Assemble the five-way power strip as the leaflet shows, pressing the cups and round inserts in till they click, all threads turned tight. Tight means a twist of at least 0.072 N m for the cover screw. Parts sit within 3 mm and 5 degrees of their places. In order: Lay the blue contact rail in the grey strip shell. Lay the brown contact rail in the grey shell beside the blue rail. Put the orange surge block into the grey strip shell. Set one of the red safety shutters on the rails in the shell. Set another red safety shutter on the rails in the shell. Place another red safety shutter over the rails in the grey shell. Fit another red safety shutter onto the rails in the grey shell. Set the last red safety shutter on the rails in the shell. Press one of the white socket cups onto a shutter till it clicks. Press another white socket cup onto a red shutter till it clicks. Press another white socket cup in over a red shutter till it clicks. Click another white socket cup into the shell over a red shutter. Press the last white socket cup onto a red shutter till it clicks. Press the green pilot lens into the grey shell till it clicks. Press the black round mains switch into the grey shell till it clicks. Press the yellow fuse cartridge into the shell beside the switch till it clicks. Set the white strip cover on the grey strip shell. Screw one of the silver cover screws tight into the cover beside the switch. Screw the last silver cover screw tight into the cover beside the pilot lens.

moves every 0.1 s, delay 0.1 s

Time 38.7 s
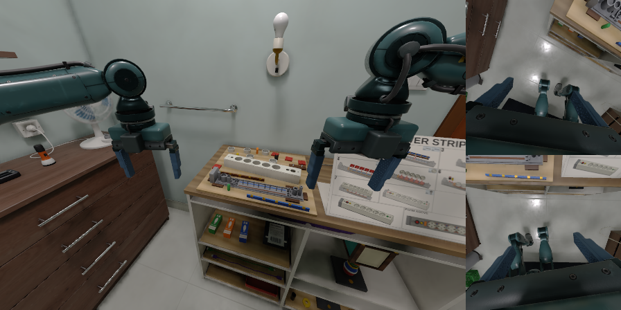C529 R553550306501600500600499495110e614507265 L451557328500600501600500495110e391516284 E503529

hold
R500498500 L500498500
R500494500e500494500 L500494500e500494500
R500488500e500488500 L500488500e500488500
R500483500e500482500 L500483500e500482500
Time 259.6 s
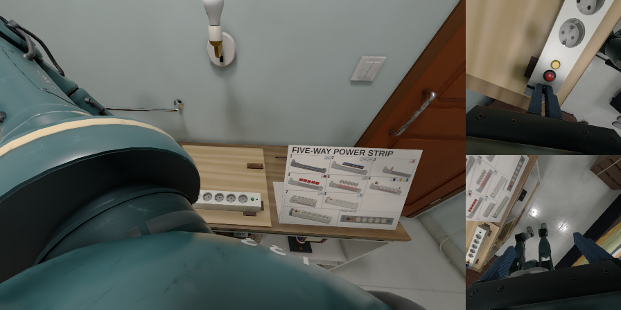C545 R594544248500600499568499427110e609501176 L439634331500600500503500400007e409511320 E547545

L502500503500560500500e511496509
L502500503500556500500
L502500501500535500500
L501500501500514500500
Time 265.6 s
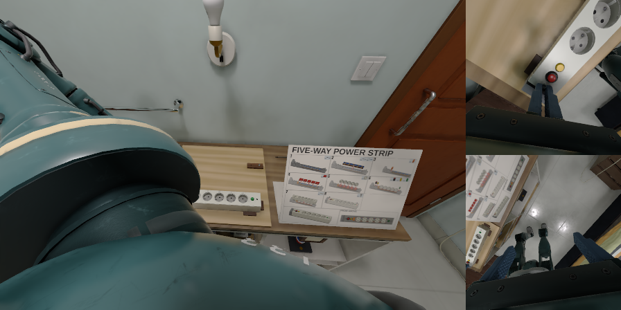C545 R594543248500600499568499427110e609501177 L439634330500600500534500406007e407511319 E547545

L499501501500517500500
L499501502500523500500
L500501502500526500500e502499503
L500501502500527500500
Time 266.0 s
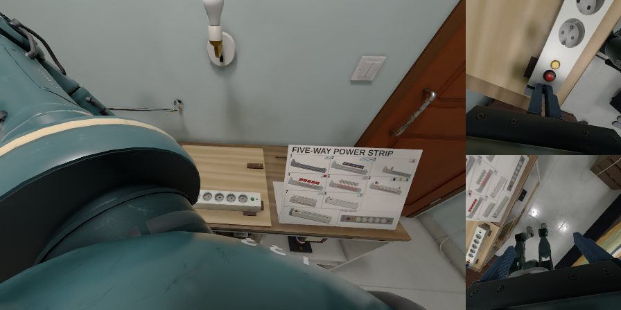C545 R594543248500600499568499427110e609501177 L439634331500600500510500400007e409510320 E547545

L500501502500528500500
L500501502500528500500
L501501502500527500500
L501501501500527500500
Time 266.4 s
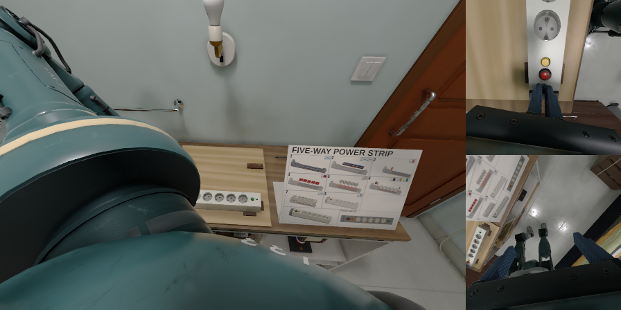C545 R594544248500600499568499427110e609501176 L439634331500600500470500405007e411510322 E547545

L502501501500528499500
L502501501500528499500
L502501501500527500500
L501501501500525500500
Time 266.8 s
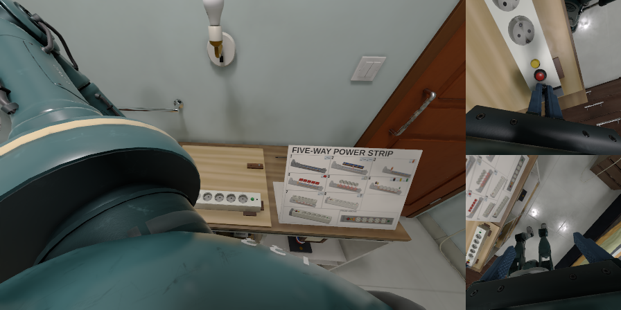C545 R594544248500600499568499427110e609501176 L439634332500600500435500424007e414508324 E547545

L501501500500516500500
hold
hold
L499501499500476500510
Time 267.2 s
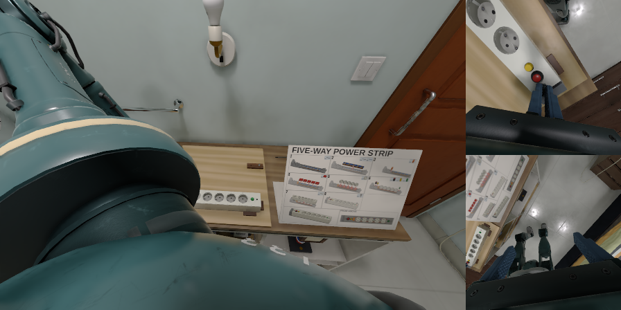C545 R594544248500600499568499427110e609501176 L440634332500600500419500442007e416508326 E547545

L498501498500451500508
L499501497500439500500e482507486
L499500496500439500500
L500500496500439500500
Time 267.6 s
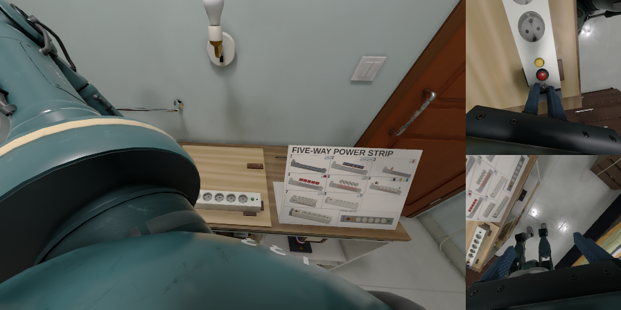C545 R594544248500600499568499427110e609501176 L439634331500600500462500407015e411510322 E547545

L500500497500440500500
L501500497500440500500
L501500497500449500485
L500500499500489500500e497502497
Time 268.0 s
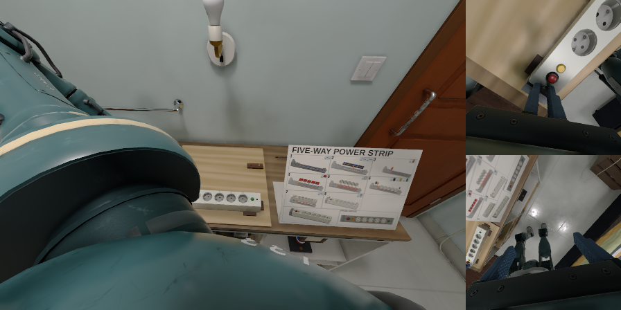C545 R594543248500600499568499427110e609501176 L439634330500600500549500413015e406512318 E547545

L499500502500534500500
L499500503500556500500
L500500500500495500500
hold
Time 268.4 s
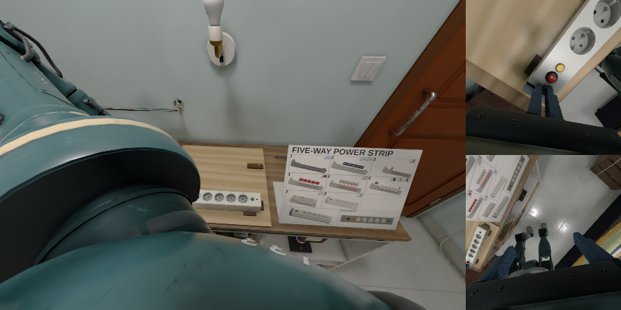C545 R594543248500600499568499427110e609501176 L439634330501600500525500403008e408511319 E547545

hold
hold
hold
L500500501500510500500
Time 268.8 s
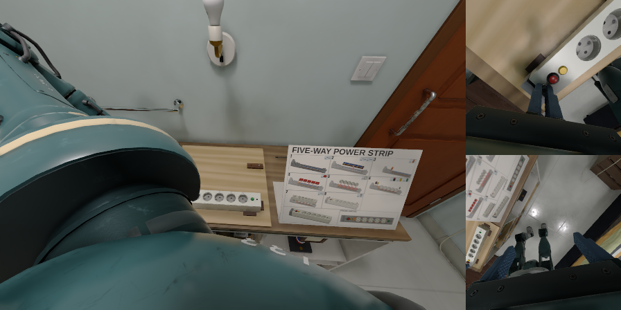C545 R594544248500600499568499427110e609501176 L439634330501600500550500413008e406512318 E547545

L500499501500521500500
L499499501500526500500
L500500500500493500500
hold
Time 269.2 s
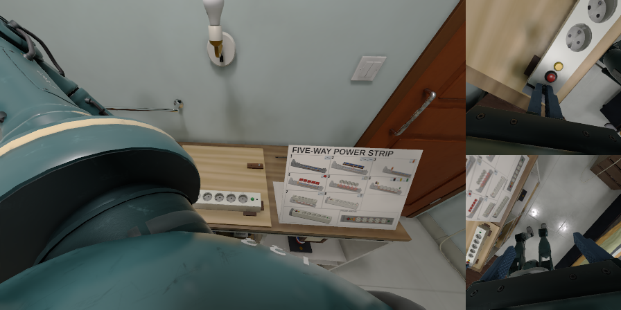C545 R594544248500600499568499427110e609501176 L439634330501600500535500406008e408511319 E547545

hold
L500500500500500500500
hold
L500500500500503500500
L500500501500512500500
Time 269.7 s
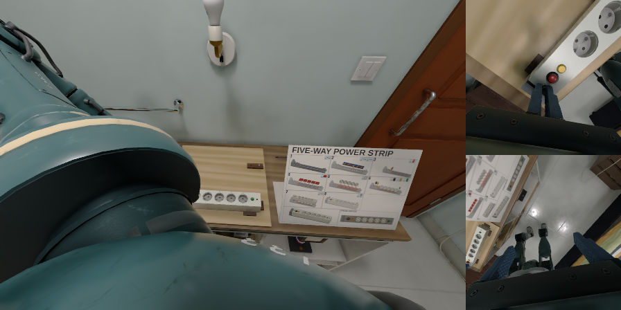C545 R594544248500600499568499427110e609501176 L439634330501600500543500410008e407511319 E547545

L500500501500520500500
L500500501501523500500
L500500500500495500500
hold
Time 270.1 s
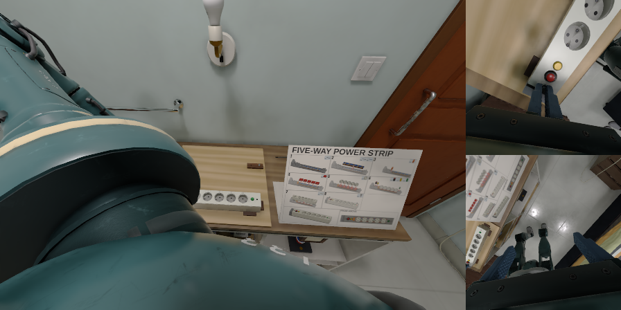C545 R594544248500600499568499427110e609501176 L439634330501600501520500402008e409511320 E547545

hold
hold
hold
L500500500500500500510
L500500500500500500507
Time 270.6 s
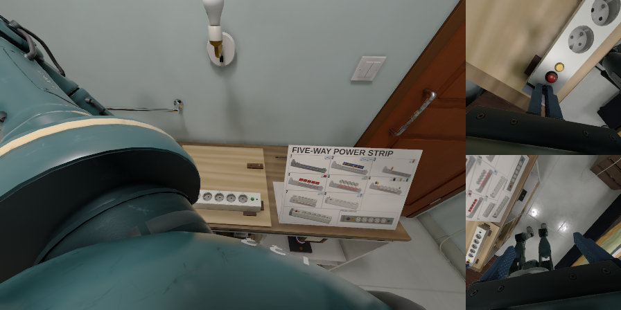C545 R594544248500600499568499427110e609501176 L439634330501600500532500405008e408511319 E547545

hold
hold
L500498500
L502489501
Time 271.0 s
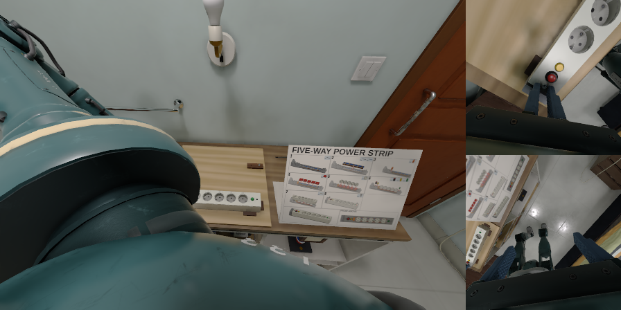C545 R594544248500600499568499427110e609501176 L439634330501600500532500405015e408511319 E547545

L507480503500498500510
L522482511500495500500
L537489519500492500500
L546495524500490500500
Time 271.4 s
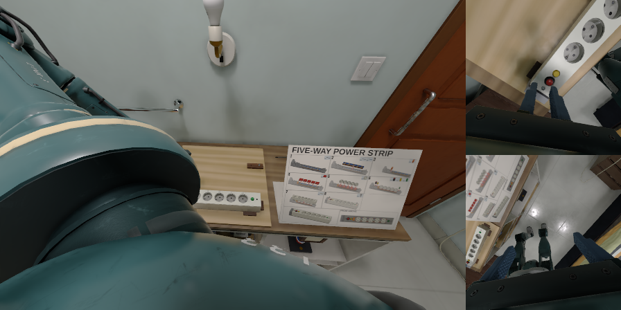C545 R594544248500600499568499427110e609501177 L445627334501600500537500407025e409507318 E547545

L548498525500489500500
L548500525500488500500
L549501525500488500500
L549502526500489500500
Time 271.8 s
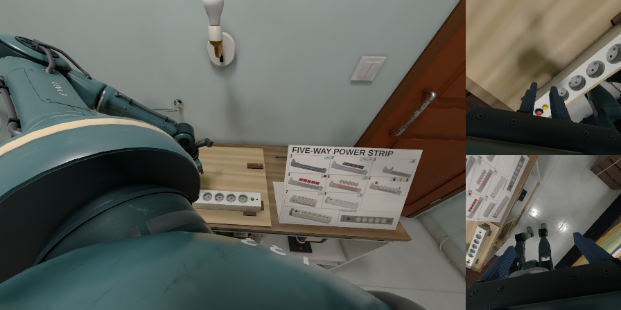C545 R594543248500600499568499427110e609501176 L466626344500600500552500415025e410521326 E547545

L548503526500489500500
L547504525501489500500
L548504525501489500500
L548505525500489500500e534545516
